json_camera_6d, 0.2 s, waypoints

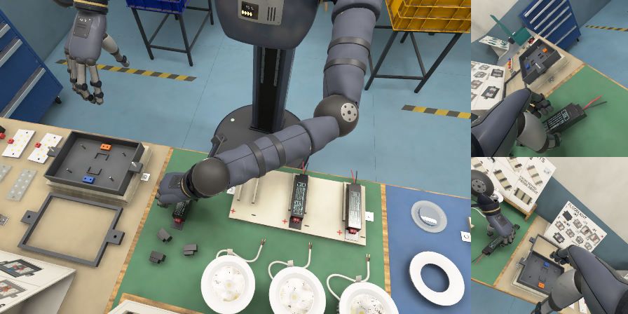R -278 -172 613, 4 50 86, -34 82 -46, 96, tips 15 -12 123, 21 106 124, 4 106 125, -13 107 122, -28 104 102. L -133 100 714, 5 50 86, 96 22 -18, 43, tips 15 -18 125, 21 -75 126, 4 -76 126, -13 -77 121, -27 -78 109. Camera 698, -4 -50 -86
{"right": {"position": [-0.278, -0.172, 0.613], "rotation": [0.941, 0.271, -0.204, -0.337, 0.821, -0.462], "gripper": 0.096, "thumb": [0.015, -0.012, 0.123], "index": [0.021, 0.106, 0.124], "middle": [0.004, 0.106, 0.125], "ring": [-0.013, 0.107, 0.122], "little": [-0.028, 0.104, 0.102]}, "left": {"position": [-0.133, 0.100, 0.714], "rotation": [0.277, -0.837, 0.472, 0.960, 0.218, -0.177], "gripper": 0.043, "thumb": [0.015, -0.018, 0.125], "index": [0.021, -0.075, 0.126], "middle": [0.004, -0.076, 0.126], "ring": [-0.013, -0.077, 0.121], "little": [-0.027, -0.078, 0.109]}}

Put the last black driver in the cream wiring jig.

{"right": {"position": [-0.278, -0.173, 0.613], "rotation": [0.941, 0.271, -0.204, -0.337, 0.821, -0.462], "gripper": 0.096, "thumb": [0.015, -0.012, 0.123], "index": [0.021, 0.106, 0.124], "middle": [0.004, 0.106, 0.125], "ring": [-0.013, 0.107, 0.122], "little": [-0.028, 0.104, 0.102]}, "left": {"position": [-0.133, 0.103, 0.720], "rotation": [0.277, -0.836, 0.473, 0.960, 0.218, -0.177], "gripper": 0.043, "thumb": [0.015, -0.018, 0.125], "index": [0.021, -0.075, 0.126], "middle": [0.004, -0.076, 0.126], "ring": [-0.013, -0.077, 0.121], "little": [-0.027, -0.078, 0.109]}}
